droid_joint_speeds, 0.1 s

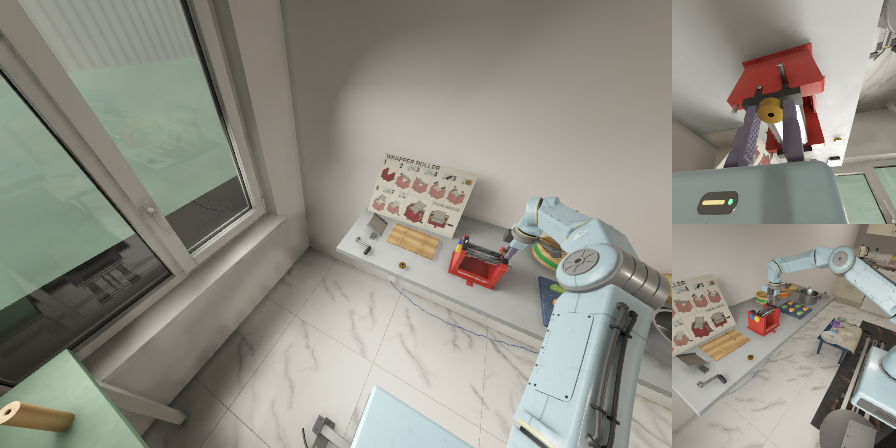R joints 12 63 22 52 -45 81 -104, 746 -46 145, 0 0 -100, -100 4 0, 27. Torso joints 575. Base. Camera 12 226 749, 64 37 -67, 50 -87 0

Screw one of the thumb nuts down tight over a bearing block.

[-0.17, -0.01, -0.35, -0.06, 0.34, -0.01, 1.85, 0.68, 0.000, 0.000, 0.000, 0.00]
